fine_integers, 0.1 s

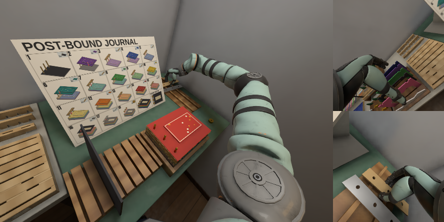R 622 -569 31, 3 7 -100, 100 2 3, 23, tips 13 21 105, 17 57 105, 4 57 105. L 431 269 233, 0 0 -100, -100 0 0, 81, tips 13 10 103, 18 -89 104, 3 -90 105. Base. Head -44 32. Camera 223 -64 412, 41 -59 -69, -66 -72 22
62188,-56851,3121,-21721,-22233,-1141,2305,1265,2131,10461,1742,5683,10513,354,5709,10533,43118,26942,23316,22203,-22192,2,8060,1269,1033,10331,1783,-8904,10426,344,-8953,10525,0,0,0,-7721,5498

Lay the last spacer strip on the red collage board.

59787,-55934,5275,-20633,-23246,-1258,825,1387,3586,10136,1688,4724,10324,368,5105,10290,43076,26950,23336,22206,-22195,13,8060,1268,1031,10332,1784,-8903,10426,344,-8953,10525,6,9,2,-7717,5499
